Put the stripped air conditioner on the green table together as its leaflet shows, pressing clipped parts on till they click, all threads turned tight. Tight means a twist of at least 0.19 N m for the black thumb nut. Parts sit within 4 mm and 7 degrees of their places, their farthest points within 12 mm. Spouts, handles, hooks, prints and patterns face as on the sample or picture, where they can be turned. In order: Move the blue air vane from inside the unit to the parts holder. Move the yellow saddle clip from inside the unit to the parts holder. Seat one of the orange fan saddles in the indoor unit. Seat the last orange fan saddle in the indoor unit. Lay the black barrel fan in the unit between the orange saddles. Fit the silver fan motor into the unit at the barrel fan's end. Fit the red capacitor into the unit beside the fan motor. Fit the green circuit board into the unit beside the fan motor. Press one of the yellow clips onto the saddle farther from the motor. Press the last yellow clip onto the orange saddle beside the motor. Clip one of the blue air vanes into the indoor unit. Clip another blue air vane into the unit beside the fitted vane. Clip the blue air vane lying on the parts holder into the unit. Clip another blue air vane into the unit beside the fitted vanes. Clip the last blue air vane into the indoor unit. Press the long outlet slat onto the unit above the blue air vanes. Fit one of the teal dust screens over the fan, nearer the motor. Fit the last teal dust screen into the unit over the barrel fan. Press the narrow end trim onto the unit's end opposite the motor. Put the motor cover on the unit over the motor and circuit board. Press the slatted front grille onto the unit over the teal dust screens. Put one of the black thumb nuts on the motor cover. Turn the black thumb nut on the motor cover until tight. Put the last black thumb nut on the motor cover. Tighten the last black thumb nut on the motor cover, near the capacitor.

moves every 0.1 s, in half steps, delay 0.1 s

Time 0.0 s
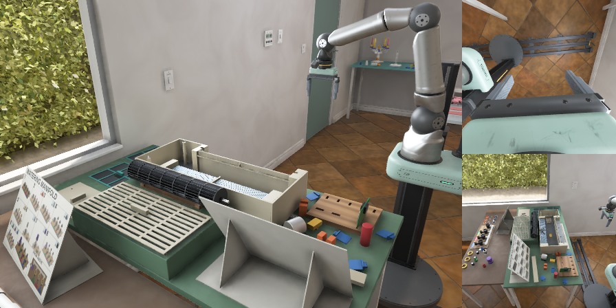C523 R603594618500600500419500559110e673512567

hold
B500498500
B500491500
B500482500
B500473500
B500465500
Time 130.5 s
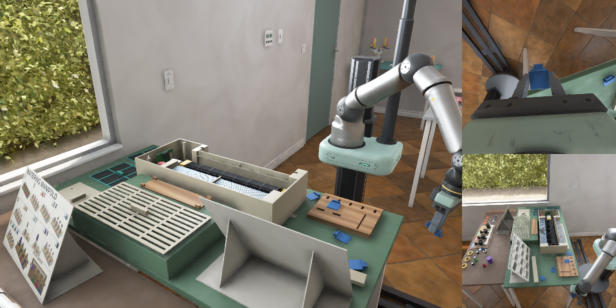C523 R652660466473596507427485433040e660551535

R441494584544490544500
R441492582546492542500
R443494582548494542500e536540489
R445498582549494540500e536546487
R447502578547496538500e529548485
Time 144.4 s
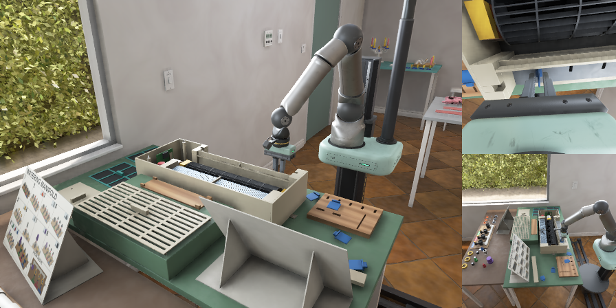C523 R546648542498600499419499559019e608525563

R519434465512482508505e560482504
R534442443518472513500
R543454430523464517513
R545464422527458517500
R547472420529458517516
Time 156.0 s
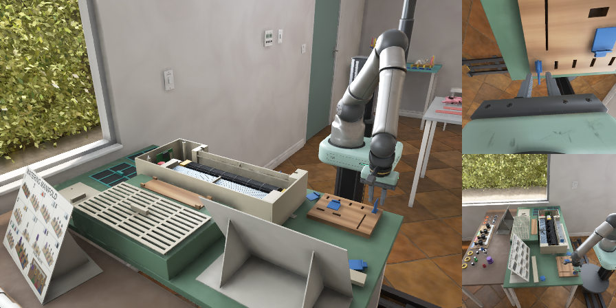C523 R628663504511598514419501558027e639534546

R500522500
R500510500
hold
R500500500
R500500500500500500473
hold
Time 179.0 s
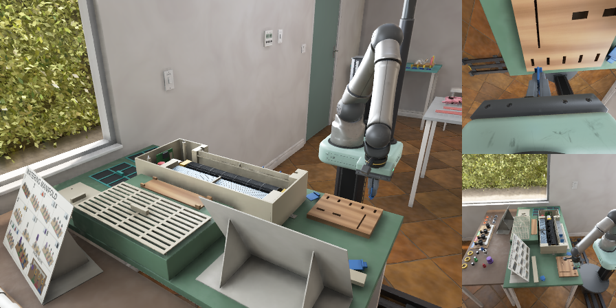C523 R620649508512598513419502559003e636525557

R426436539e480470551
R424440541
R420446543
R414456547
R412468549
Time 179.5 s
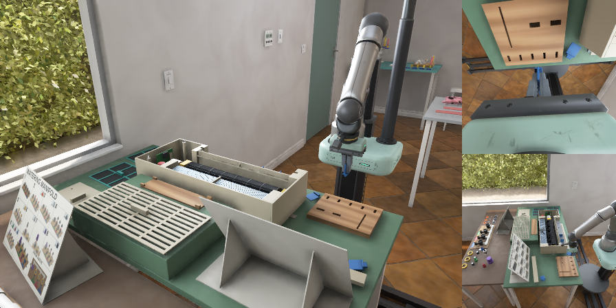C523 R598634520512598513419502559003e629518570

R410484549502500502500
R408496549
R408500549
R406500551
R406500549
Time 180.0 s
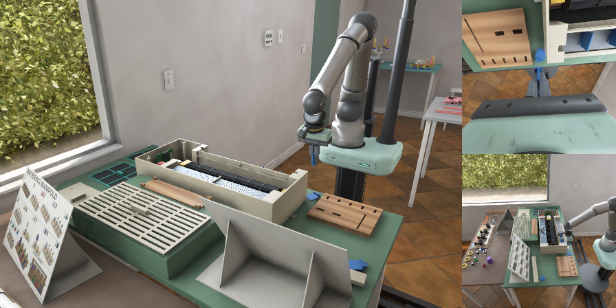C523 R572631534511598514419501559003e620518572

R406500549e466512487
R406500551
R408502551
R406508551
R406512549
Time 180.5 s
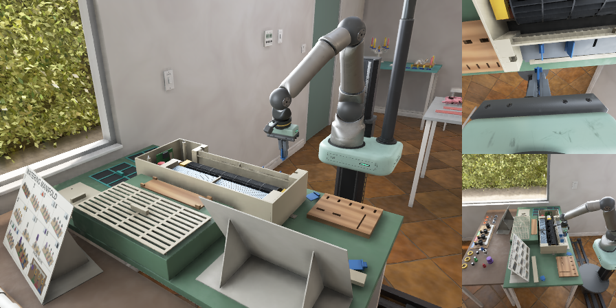C523 R546632548511598514419501559003e607523568

R408518549500500502500
R410522549
R412526547
R416528545
R433522538e452534492
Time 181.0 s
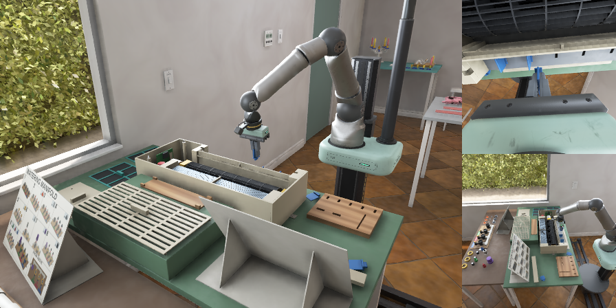C523 R521638562511598514419501559003e589532566

R451516526e466526493
R474508513
R490504506
R498500500
hold
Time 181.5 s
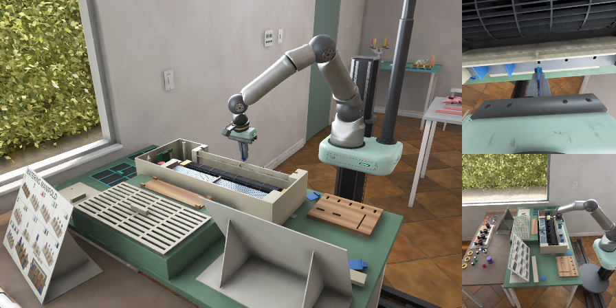C523 R514641565511598514419501559003e584536565

hold
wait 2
R502512502500500502500
R502526504502500504500
R502542502502500504500
R502554500
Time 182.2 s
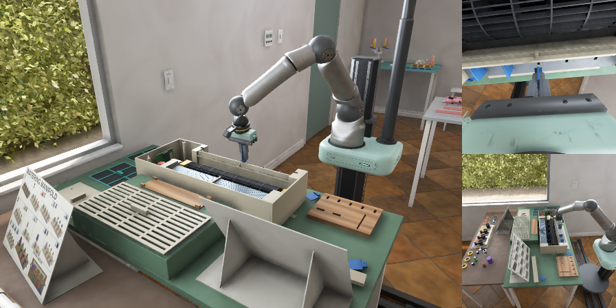C523 R514645566509599514419498559003e583537564

R500550500
R498538500
R500528500
R500522500
R500518500
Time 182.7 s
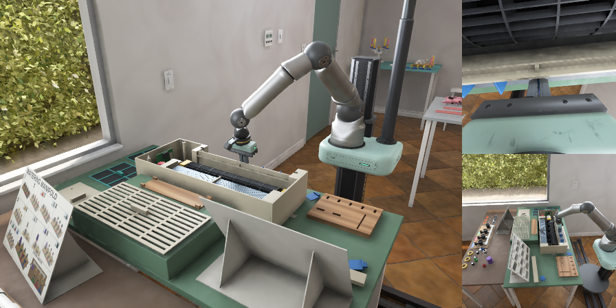C523 R514656566508599514419498559003e579542562

R500516502
R500518502
R500524502
hold
hold
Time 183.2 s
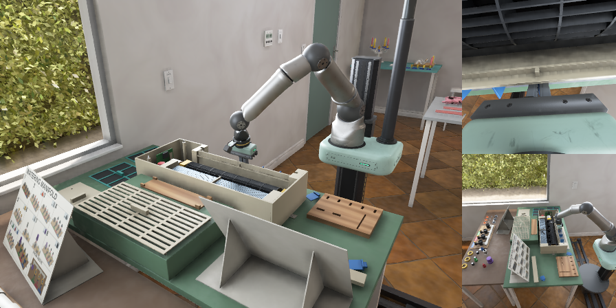C523 R514657566509599515419499559003e578543562

R500510502
R500498502
R500494502
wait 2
R500498502500500502513
R500500502
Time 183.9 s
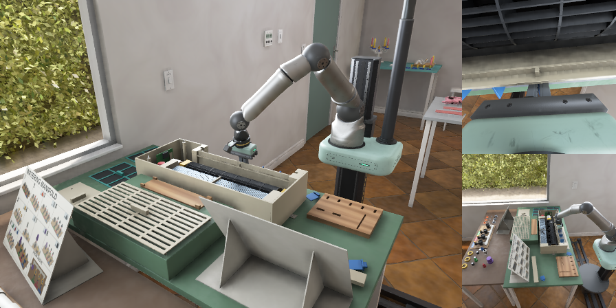C523 R514657566509599514419499559009e579542562

hold
hold
hold
R500488500
R500472500
R500452500
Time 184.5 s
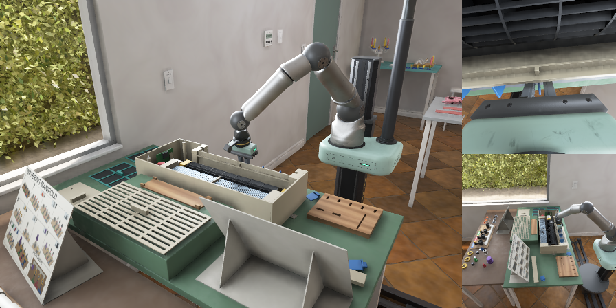C523 R514655566508599514419498559016e580540563

R502438496498498500500
R513436478498492496500
R526442457496482494504
R541458431492474492500e534480497
R551470416490468488507
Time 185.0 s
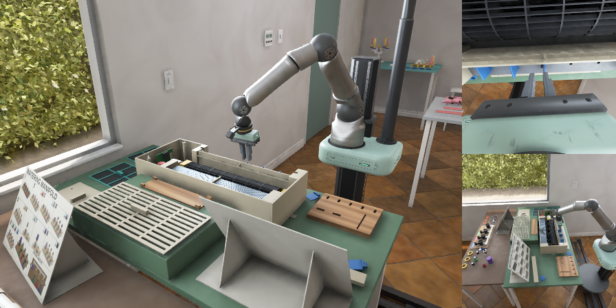C523 R518639559510599512414502551016e589533565

R553478408490464488500
R553480410490464488511
R555484410490464488500
R555488408488462488511
R555492408486460487500
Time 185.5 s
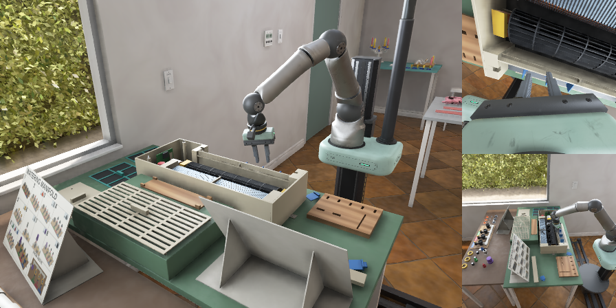C523 R533634534518598508403516518040e594531563

R553496408486460487506
R554498406484462487500
R555500408484462489500e505514474
R555500408484460489500e505518472
R555500408482460489500e499520474
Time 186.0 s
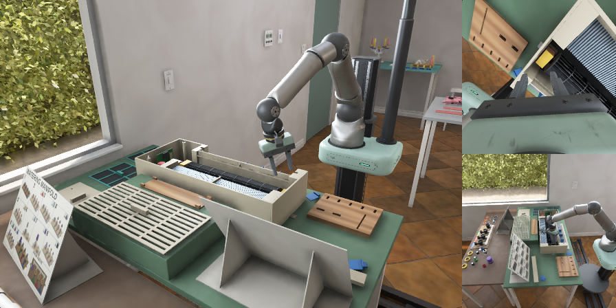C523 R549633508526596503406526477046e595535556

R553500408480462489500e497522474
R555500408480462491500
R555502408480462491500
R555504410480462491500
R553516410480462493500
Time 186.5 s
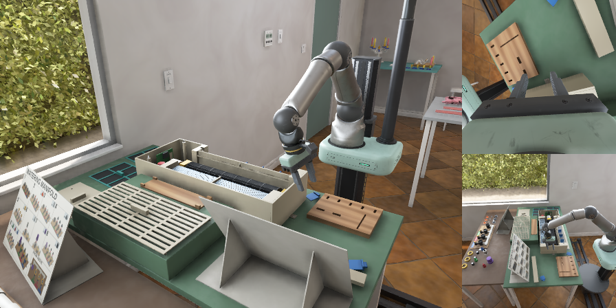C523 R564633482535594498425526439046e593543548

R551532412478464493500
R549546418478466493500
R545556424478468493500
R543564426480470495500
R541566429480470495500
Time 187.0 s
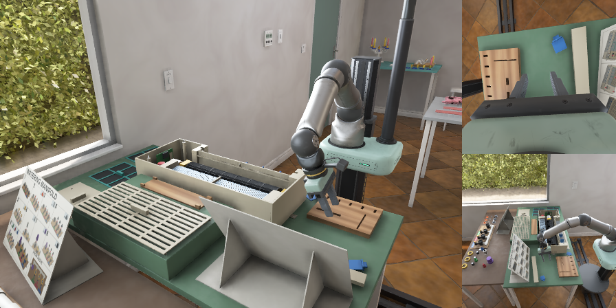C523 R578644458542590493452516414046e591560536

R543566432480470495500
R538562435480474495500
R532550447484478495500
R523536461488484498500
R513520478494492500500
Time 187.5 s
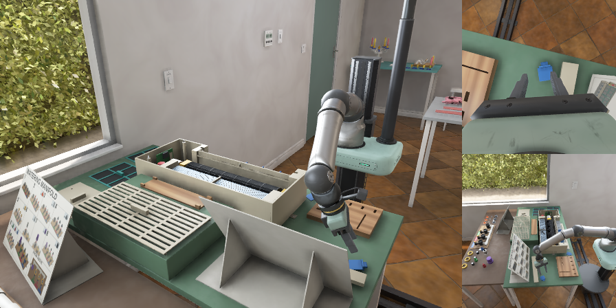C523 R588660441548587490476502403046e591582527

R502508492498498500500
R500502498498500500500
hold
hold
hold
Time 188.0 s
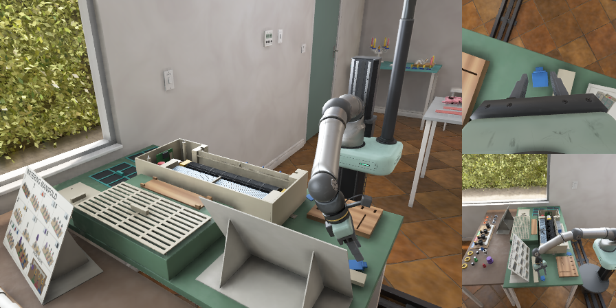C523 R589662439549587489479500402046e591584526

hold
R500512500
R500524498
R500536498
R500542498
R500536500
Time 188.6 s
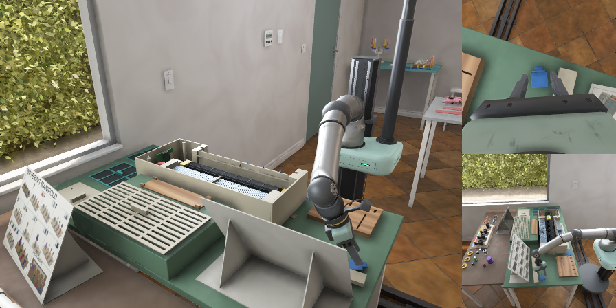C523 R589668439549587489478500402046e591589525

R500524500
R500510500
R500504500
R500500500500500500460
R500500500500500500460
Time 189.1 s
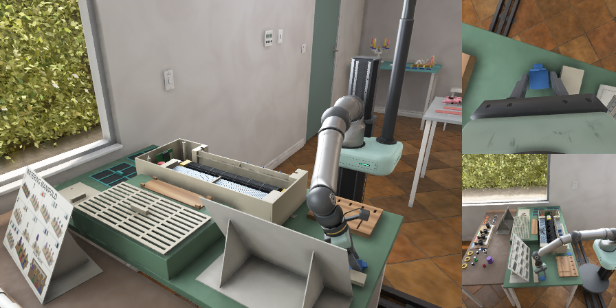C523 R589673439549587489478500402045e591591525

R500500500500500500490
R500500500500500500490
R500500500500500500490
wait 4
R500486500
R502470502
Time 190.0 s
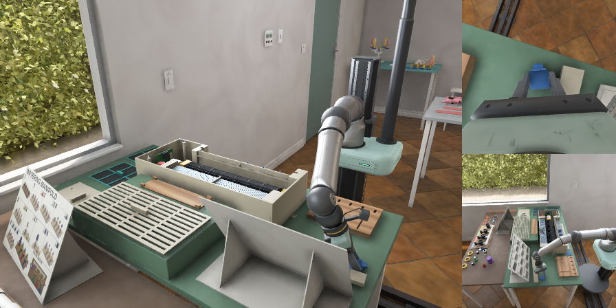C523 R589672439549587489478500402040e591590525

R506450510504500504500
R513440523509502514500e532418505
R530454549521506533500
R545476576532508549500
R549488588536510555500
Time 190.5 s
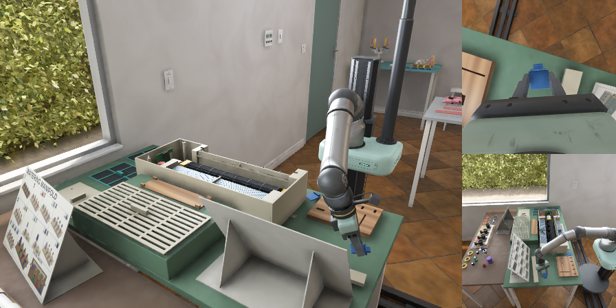C523 R594660447533595498475507404040e605566527

R547492588534510557500
R545496586534510559500
R545498584532510561500
R545498582530510563500e638498503
R545496582530510563500
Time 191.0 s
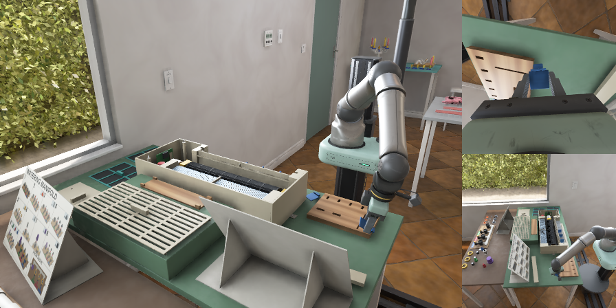C523 R607659471480594527458517411040e640554529

R547496582528508565500
R549498584526506565500
R553500584524506565500
R551502580522506563500
R544504564518504551500e588562511
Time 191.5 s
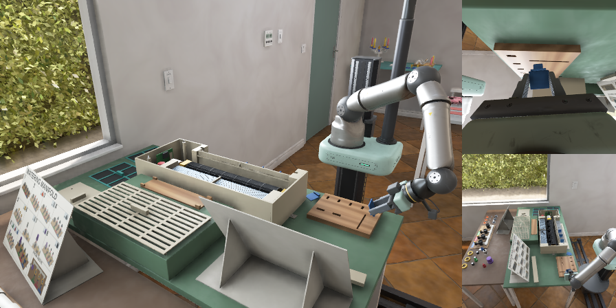C523 R621658494436558549443507418040e672565532

R532504547515502537500e564552510
R519502527507502520500
R508502512504502508500
hold
hold
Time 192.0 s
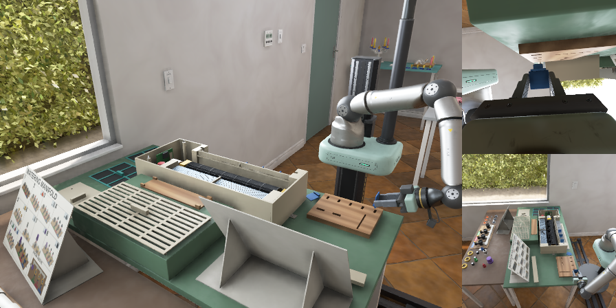C523 R627659503425537555441500419040e681572533

hold
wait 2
R502510498500500502500
R502520498502500504500
R502522500502500504500
R500520500
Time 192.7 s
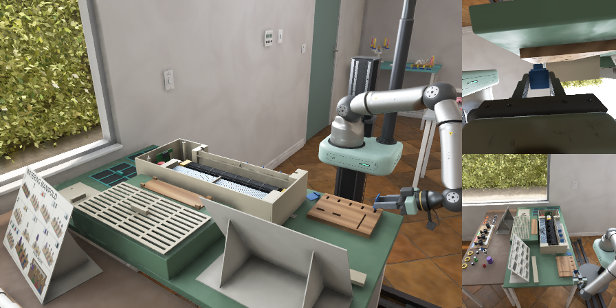C523 R627661503424535556441500419040e681576532

R500518500
R500516500
hold
R500502500
hold
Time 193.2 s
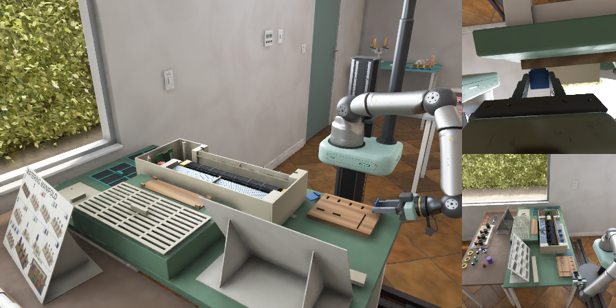C523 R627665503424535555441500419040e681578531

hold
R500500500500500500513
hold
hold
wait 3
R500488500
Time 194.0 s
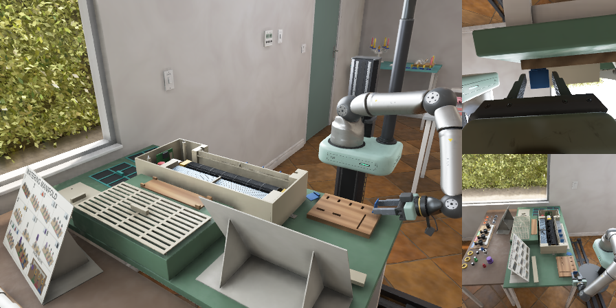C523 R627665503424535555441500419053e681578531

R500474500
R500454500
R500440500498500500500
R500440500484506499500
R500450502470514497500
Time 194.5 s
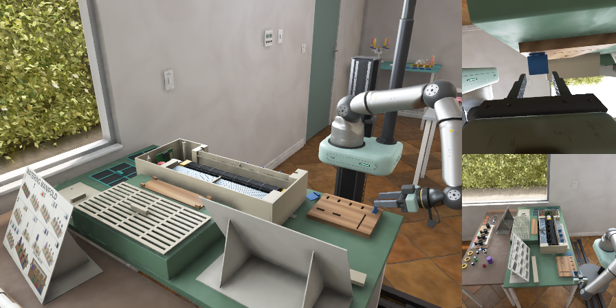C523 R627654503425536555440498420053e680567535

R500470502458520494500e493440530
R500488500448526494500
R502496500444528494500
R500498500444530494496
R500498500446532492500
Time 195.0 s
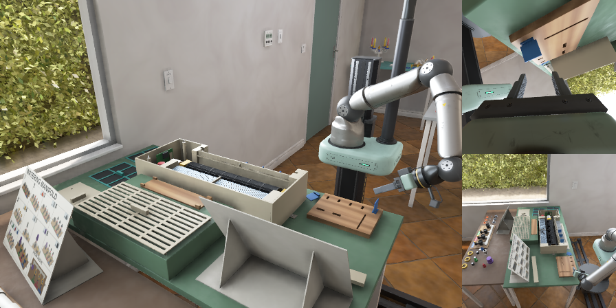C523 R627648503439564547424469443053e677551544

R500500498450534490496
R498502500452536488500
R498502500454540486487
R500502500457542484500
R500502498461544483494e471462527
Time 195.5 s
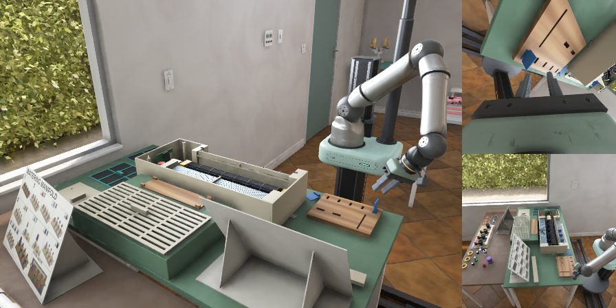C523 R627649503461587529408462492032e670538552

R500502500465546479500
R502504500467548477500
R502506500469546475500
R502508500473544477500
R500506498481536481500
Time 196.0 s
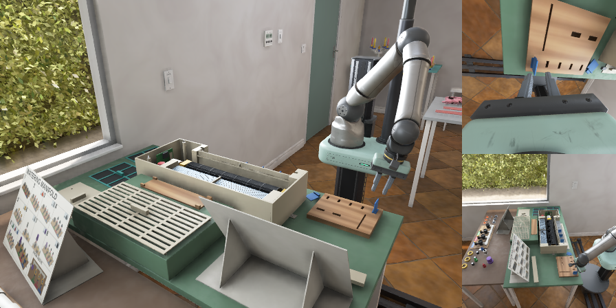C523 R627650503490599509411487543026e659529558

R500504498487524485500
R500502500492514492500
R500500500496506496500
hold
hold
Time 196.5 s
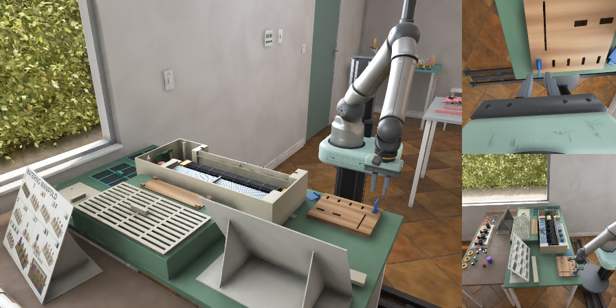C523 R627651503500600500419500559026e654526559

hold
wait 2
R500510502
R500522502498502498500
R498540500
R498554500500502498500e499526462
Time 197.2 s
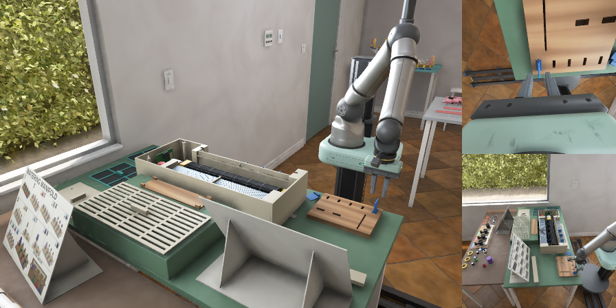C523 R627654503501600499419501559026e653528556

R502558500e501530460
R502552500e497526464
R500538500e495518474
R500524500e497512486
R500510500e498506494
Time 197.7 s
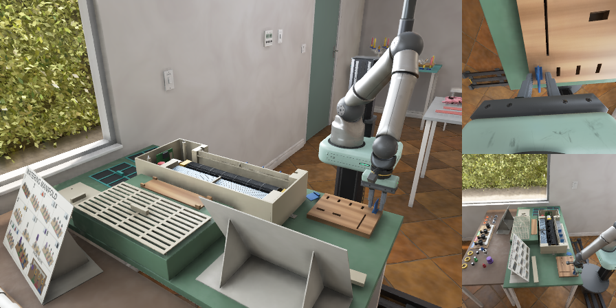C523 R627667503501600500420501560026e653535547

hold
hold
R500500500498500500474
hold
R500500500500500500500
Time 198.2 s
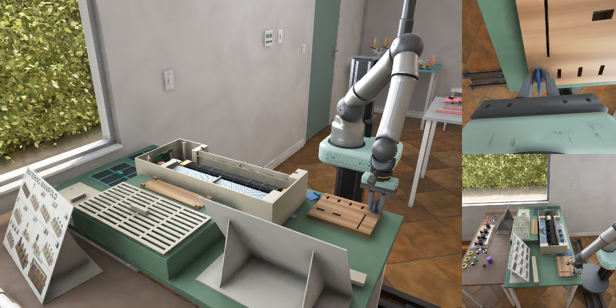C523 R627668503501600499420502560003e652535547

hold
hold
hold
R500488500
R498472500
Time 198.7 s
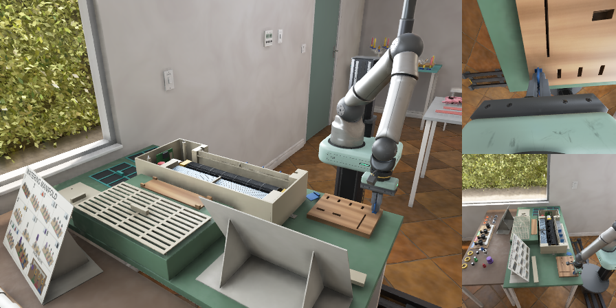C523 R627667503501600499420502560003e653534548

R496452504
R488436508
R465434521
R441438534
R428440539e468466547
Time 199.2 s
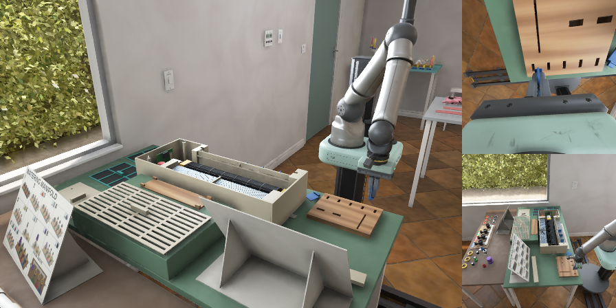C523 R620651507501600499420502560003e649525560

R424442543e468470545
R424446543
R422448543
R420454545
R418462547
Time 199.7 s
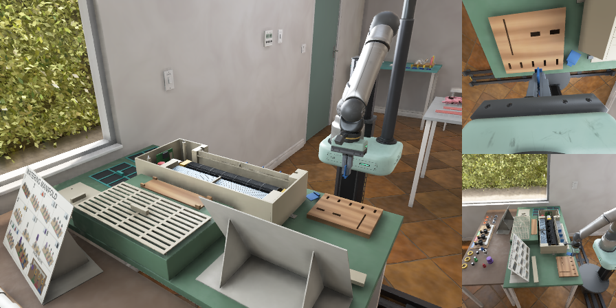C523 R598636520502600499420502560003e639517573

R414474549
R412484549502498502500
R410494549e474502493
R410500551e473506485
R412500551e467508485
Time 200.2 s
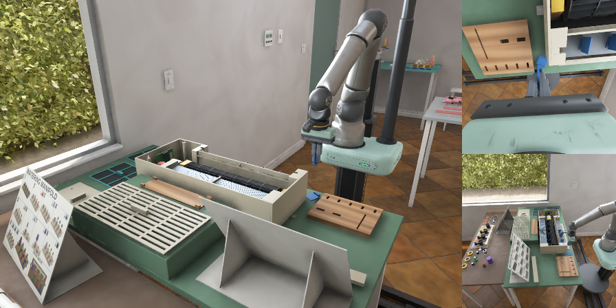C523 R574632534501600500419501559003e630516574

R410500551e463510483
R410500551e459512480
R410500551e455514480
R410500551e451516480
R410502549e449520480
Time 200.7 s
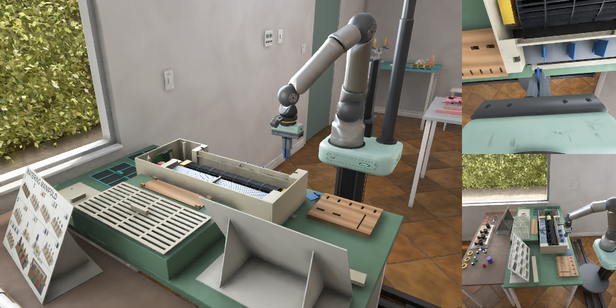C523 R548632548501600500419501559003e617520569

R410504549e445522482
R410506551e439524484
R412510551e434528486
R412514551500500502500e432532489
R412520549e428536493
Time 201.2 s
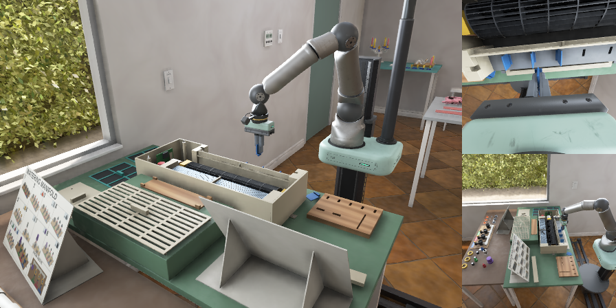C523 R523634562501600500419501559003e599527565

R412522549e426540497
R414524549e426542501
R420522545e432542505
R437518536
R455514526
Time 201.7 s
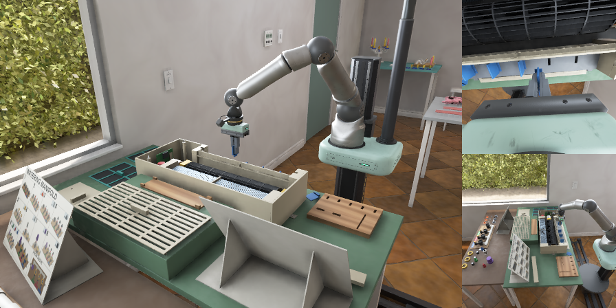C523 R501640575501600500419501559003e580539566

R475508515
R490502506
hold
hold
R500500500
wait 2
R500512500500498502500
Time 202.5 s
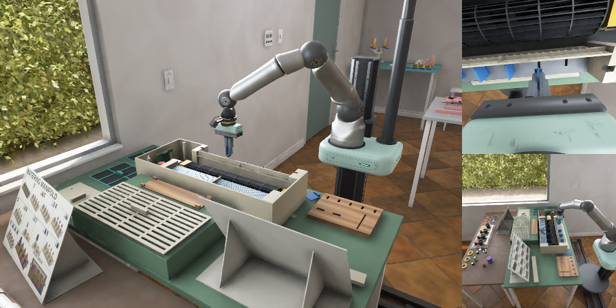C523 R498641577500600500419500559003e577541567

R500526500498498504500
R500542500
R500554500
R500552498
R500538500
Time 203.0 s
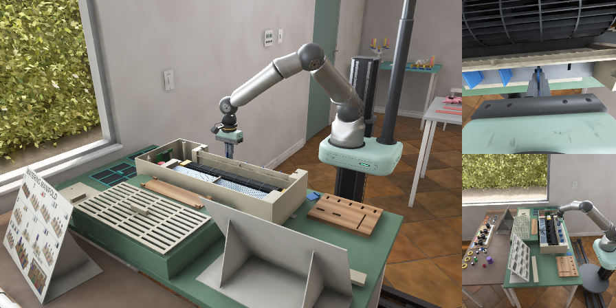C523 R498652577499600499419500558003e573545566

R500528502
R500522500
R500518500
R500516500
R500520500
